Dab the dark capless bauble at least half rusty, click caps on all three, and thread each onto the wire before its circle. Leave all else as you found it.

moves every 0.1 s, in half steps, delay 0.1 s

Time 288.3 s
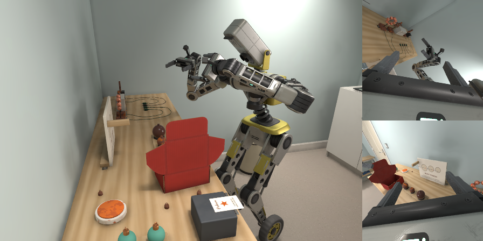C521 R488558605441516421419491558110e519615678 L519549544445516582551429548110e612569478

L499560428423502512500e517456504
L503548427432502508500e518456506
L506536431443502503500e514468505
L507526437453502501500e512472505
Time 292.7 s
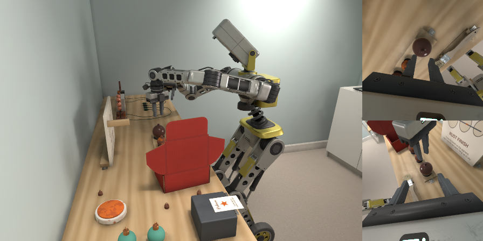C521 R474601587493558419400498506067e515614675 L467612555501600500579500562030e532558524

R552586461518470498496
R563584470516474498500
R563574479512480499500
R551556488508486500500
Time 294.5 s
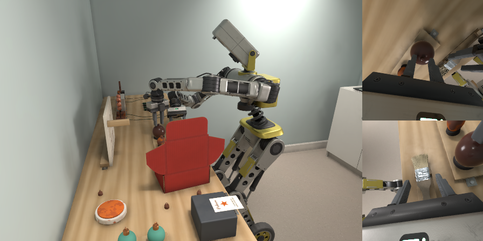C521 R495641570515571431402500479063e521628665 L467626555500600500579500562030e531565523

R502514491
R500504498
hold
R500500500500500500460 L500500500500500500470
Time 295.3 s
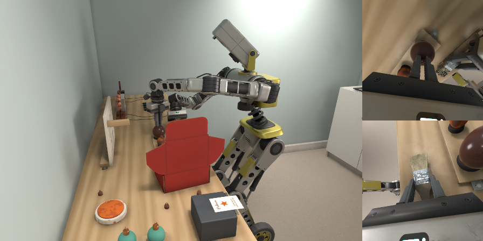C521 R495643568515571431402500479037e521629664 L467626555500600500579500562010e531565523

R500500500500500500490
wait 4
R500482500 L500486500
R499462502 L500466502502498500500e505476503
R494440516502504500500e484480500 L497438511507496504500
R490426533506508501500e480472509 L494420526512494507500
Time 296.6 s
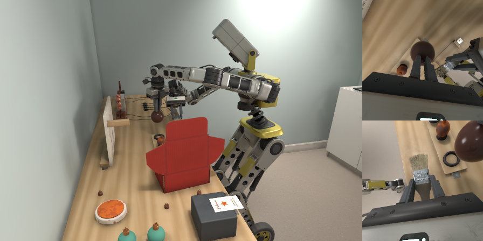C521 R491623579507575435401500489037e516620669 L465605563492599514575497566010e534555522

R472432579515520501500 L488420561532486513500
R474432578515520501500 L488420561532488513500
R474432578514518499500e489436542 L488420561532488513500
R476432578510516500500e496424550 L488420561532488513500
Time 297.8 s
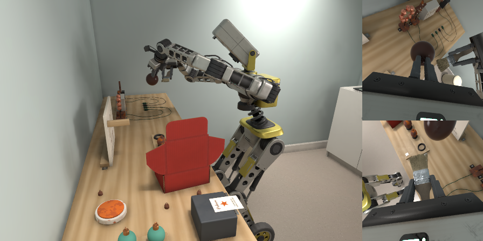C521 R475575627495578437400501509037e516584694 L460565593466574558563472572010e537547525

R424434475498510500500e460438446 Le500498500
R421446455500514500500e462434437
R422452451502516501500
R427456454504516501500
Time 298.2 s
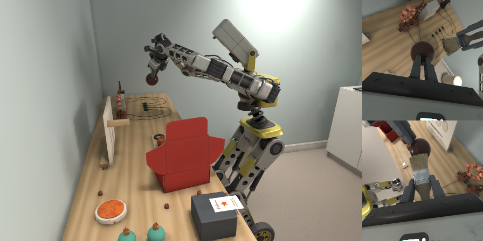C521 R459561624491575435401501515037e509571684 L459565592466574558563473573010e537546524

R444468462502512501500
R462480472502508501500
R480492486
R495498495500502502500
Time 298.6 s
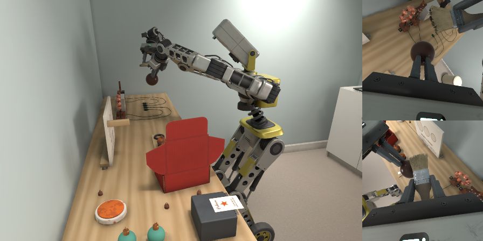C521 R447553616485577437403501524037e504560670 L459565592466574558563473573010e537546524

hold
R500500500
hold
B499500501
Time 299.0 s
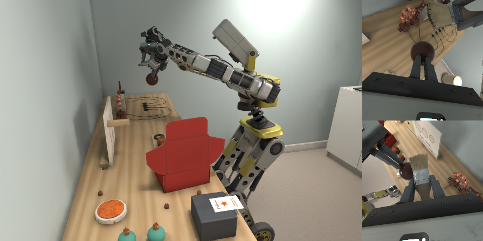C521 R446553616484576438403500525037e504560669 L460565592466574558563473573010e537546524

B493500508
B482500520
R503498497 L504498499 B470499535
B459498548
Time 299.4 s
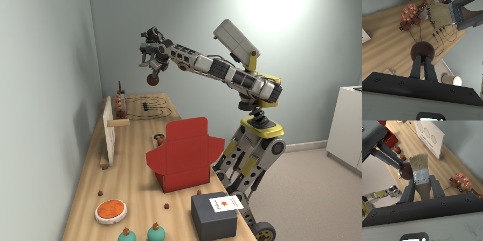C521 R449553613486577437402500522037e505560668 L462566589465574557561472574010e542546524

L503498497 B449497558
R502498500 B443497566
R504498499 B439496571
B438496572
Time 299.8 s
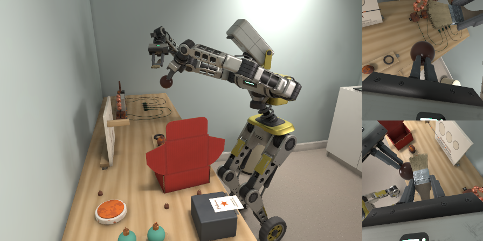C521 R468553594497577436400500505037e514560658 L486566573455574550548472584010e575546522

B439496570
B444496566
R498500500 B451497558
B460498547
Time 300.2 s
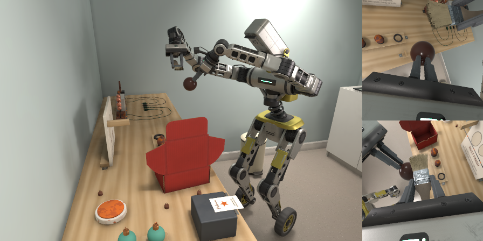C521 R497553576510577437401500484037e528560648 L518565560445574539529473592010e616546528

B470499535
R496502501 L496502501 B482499521
R496502501 L496502501 B495500509
R495502503 L494502501 B508500509
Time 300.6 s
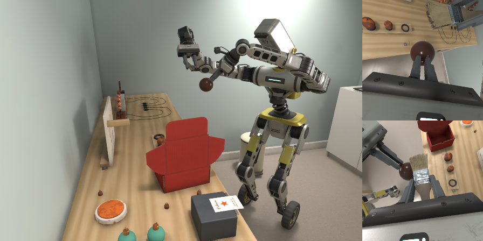C521 R513553569517577438404499473037e535560644 L536565555441574533518473594010e636546535

B519501520
R499502494 L501502494 B528501534
B537502547
R501500496 B545502557
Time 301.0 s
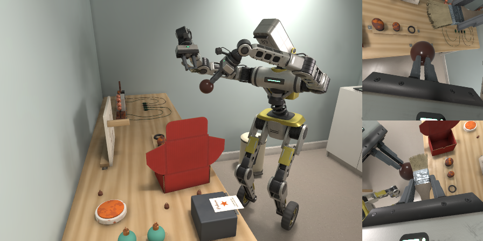C521 R511553556521576439406500467037e530560632 L535565544440574529513473595010e637546529

R501502496 B552503565
B556504571
L501500498 B559504574
B559504574
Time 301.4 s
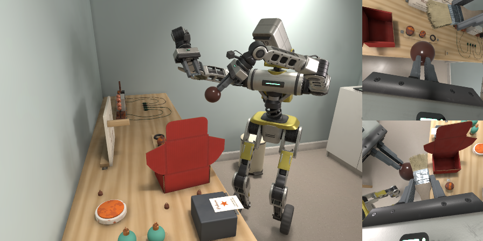C521 R514553512532576444414500450037e518560591 L540566505435574517494473596010e643546510

B557504572
B554504568
B549503562
R500498502 B542502553
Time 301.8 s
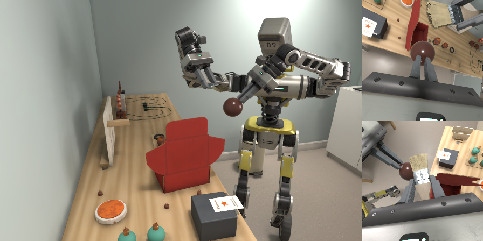C521 R528553464544577453427500432037e514560542 L554566462433574503473472592010e654547490

B533501541
B523501529
L497498505 B513501516
R497498505 B506500504
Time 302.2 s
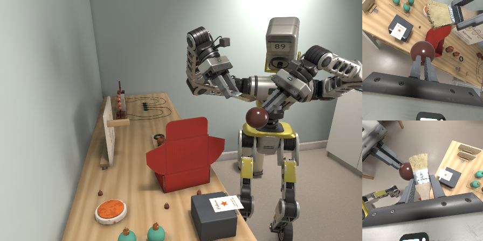C521 R541553437550577459436500423037e517560512 L568566439433574494461472588010e662547480

R495498505 B508499493
B517499484
B529500477
R499504496 L499504494 B540499470
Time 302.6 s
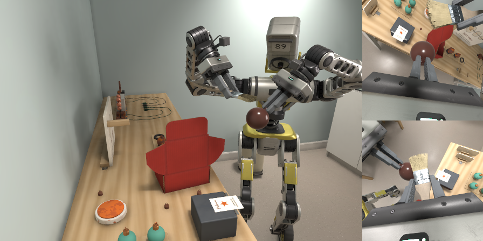C521 R536552434549576458435499424037e513560508 L563565435433574495463473589010e658546471

L498502499 B549498464
B555498458
B560498454
R500500500 B564497450
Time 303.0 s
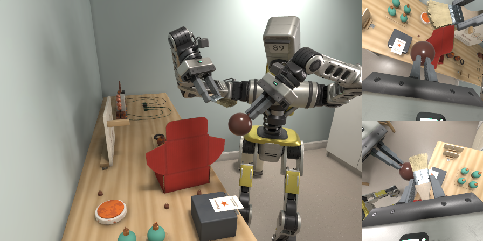C521 R520553425544577453428500431037e505560502 L547566423433574502472473592010e645546452

B566497448
L498500500500502500500 B567497448
B566497449
B563497451
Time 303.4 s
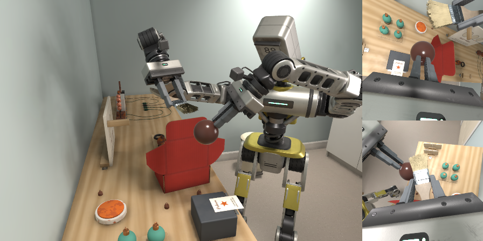C521 R492553414537577447418500443037e490560493 L519566409434574513487473595010e621546422

L498500500 B558497454
B552498459
B545498465
B536499472
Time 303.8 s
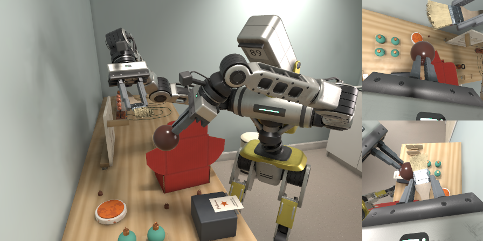C521 R466553409529577442411500455037e475560487 L491566400437574522501472596010e594547399

B527499479
R502498501 B516500487
R504498499 L504498499500498500500 B506500495
hold
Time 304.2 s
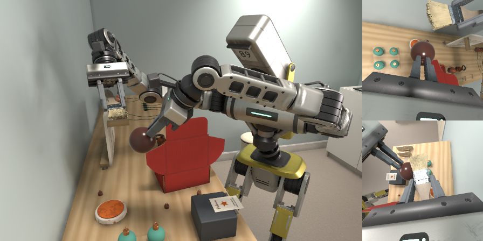C521 R453553408525577441408500461037e468560485 L478566397438574526508472596010e580547389

hold
hold
hold
hold
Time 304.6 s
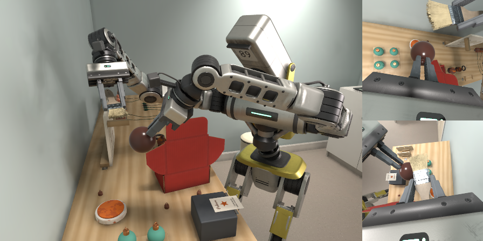C521 R454553408525577441408500461037e468560485 L478565397438574526507472596010e581546389

hold
R495516503503498503500 L500512500
R489534507508496508500 L500526500
R480558511516492515500 L500544498
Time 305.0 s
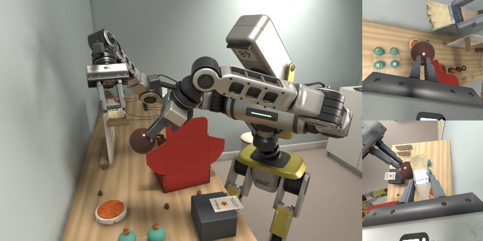C521 R453555408524578442408499460037e467561486 L478567397438574526507473596010e581547389

R473574515521488520500 L502558500
R469586518524486521500 L502564500
R468592520526486521500 L502562500
R466592521528486522500 L502548500
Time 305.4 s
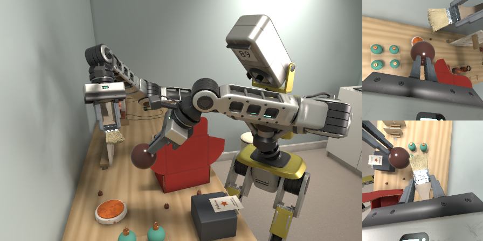C521 R446575412515590460414492450037e466566486 L478581397438574526507472596010e583553383

R466592521527486520500 L502532500
R468590520527484520500 L500514500
R468590520527484518500
R467590518529484518500 L500500500
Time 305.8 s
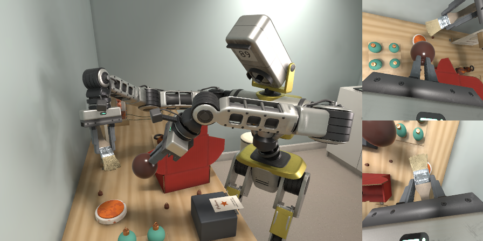C521 R440592416506597478420491440037e466570486 L478585397438574526507472596010e584555382

R468590520528484516500
R470584520528484516500
R471576517526486514500
R476558512519488510500
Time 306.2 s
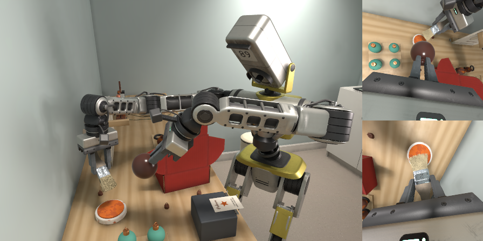C521 R433611420495600500429496430037e466575483 L478585397438574526507472596010e584555382

R484540510514492505500
R493518506
R498504500502500501500
hold
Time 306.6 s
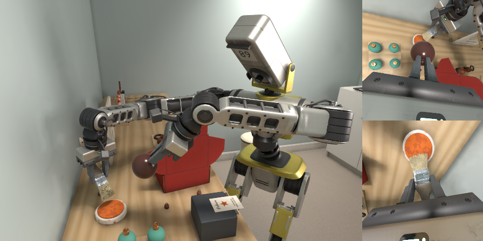C521 R430619422492599508433500426037e467577481 L479585397438574526507472596010e584555382

hold
R502510500 L500500500526466490500
R502524500 L500500500554434477500
R500538500 L500500500564424474500
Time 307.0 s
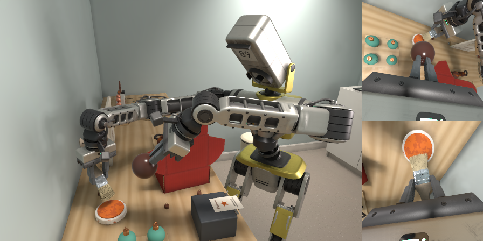C521 R430620422491599508432500426037e467578481 L479585397438574525489460591010e584554382

R500544500 L500500500564422474500
R502540500 L500500500565422472500
R502530500 L500498500566422474500
R500516500 L500498500564422474500e502476510
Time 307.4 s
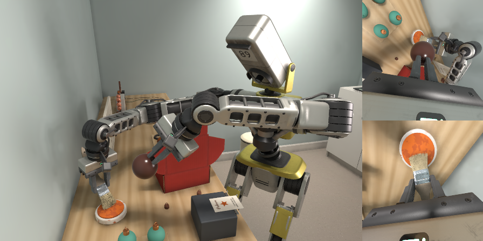C521 R430629422491599508432500426037e467582481 L478586397438574526437434541010e584551383

R500506500 L500500500565422472500
R500502500 L500500500565422472500
L500500500566422474500
R500502500 L500500500564422474500
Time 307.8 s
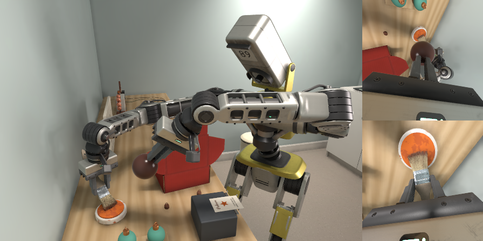C521 R430630422491599508432500426037e467583482 L478585397438574525422447466010e584547386

L500500500563422472500
R500504500 L500500500565422472500
L500500500562428475500
L500500498537456485500
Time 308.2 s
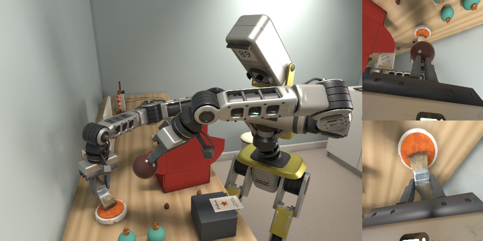C521 R430631422491599508432500426037e467583482 L478585397438575525453491412010e584543388

R501502498 L500500500513484495500
hold
R500504500
hold
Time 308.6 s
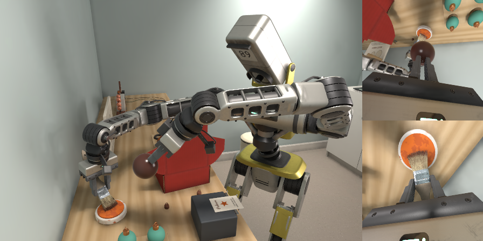C521 R430631422491599508432500426037e467583481 L478585397438574526465503406010e584541389

hold
R500500500
hold
R500498500
R500484500
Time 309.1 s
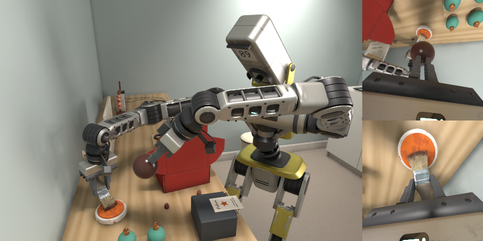C521 R430631422492599508432500426037e467583482 L478585397438574526465503406010e584541389

R500468500500500500500
R506444499495500497500
R514426499492500492500
R524420498486500483500
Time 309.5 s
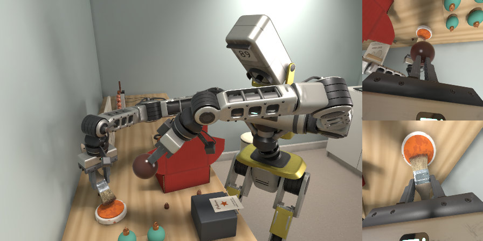C521 R431622421493600506432499426037e467580482 L478585397438574526465503406010e584541389

R534424494480500476500
R536426495477500475500
R536424495477500475500
R536424495475500473500
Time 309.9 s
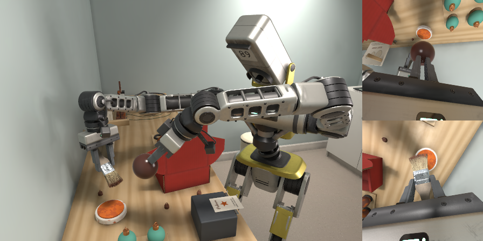C521 R439603420512599488432500426037e465574486 L478585397438574526465503406010e584541389

R536424495475500473500e496478517
R536424495477500475500e498470519
R537424493477500475500e499474515
R539434491478500477500e497484513
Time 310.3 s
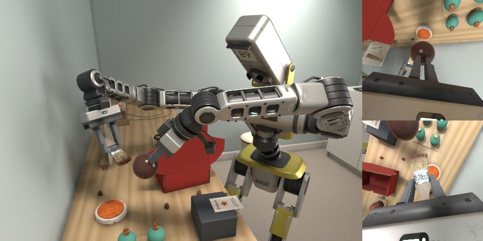C521 R446588420529592473432500426037e465570489 L478585397438574526465503406010e584542389

R538448487480500478500 L500500500
R533480484488500486500
R526512481
R527530477500500498500
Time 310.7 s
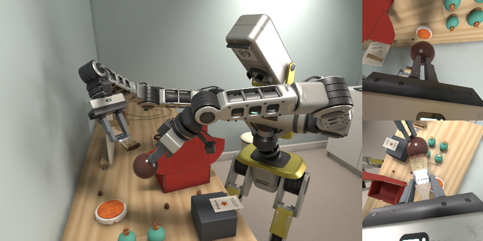C521 R454580417540584463432500426037e464568491 L479585397438574526465503406010e584541389

R527532475 L500500500497504503500
R510500489 L500500500472532513500
R495470503 L498498500451558520500
R501486498 L500498500464544515500
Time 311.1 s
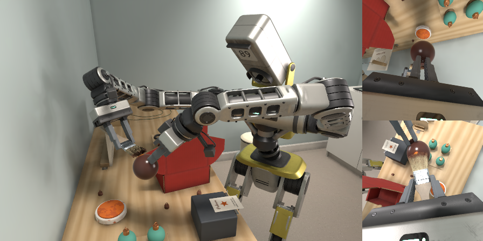C521 R457583413541584463432500426037e464571490 L478586397438574525451488414010e585542388

R517520486 L500500500483522508500
R503508497 L500500500470536513500
R483480514 L500498500453556519500
R492496508 L500500502464542515500
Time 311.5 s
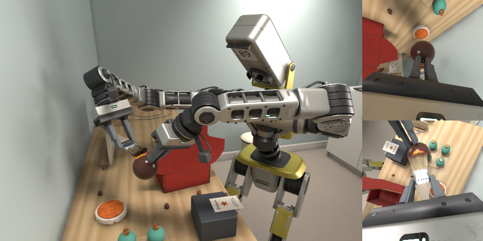C521 R457582413541584463432500426037e464571490 L478585397438574526431463438010e585544387

R508528492 L500502500481522507500
R501508498 L500500498470536511500
R490474509 L500498500453556519500
R502486500 L500500500465542517500
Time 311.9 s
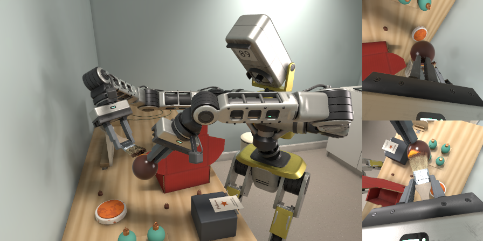C521 R457582413541584463432500426037e464571490 L478585397438575525422445472010e584546386

R517518484 L500500500483522508500
R505506495 L500500500470536511500
R485480514 L500500502451556520500
R492498510 L500500502464542515500
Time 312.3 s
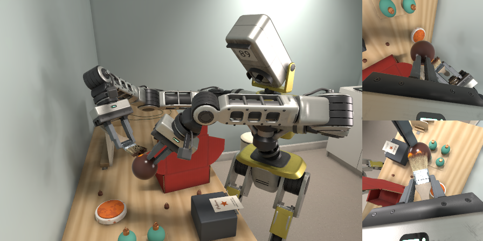C521 R458582413541584463432500426037e465571489 L478586397438574525425434510010e585549384

R507528494 L500500500483522506500
R501508498 L498500500472536511500
R492474508 L498500500453558519500
R503486497 L500500500465544517500
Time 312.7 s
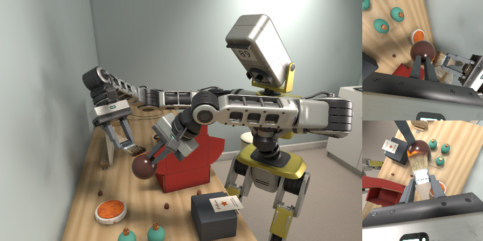C521 R457582413541584463432500426037e464571490 L478586397439575526440435547010e584551384

R517518484 L502500500481520509500
R503508495 L500500500470534513500
R485480516 L500498500453558519500
R492498510 L500500500464544515500
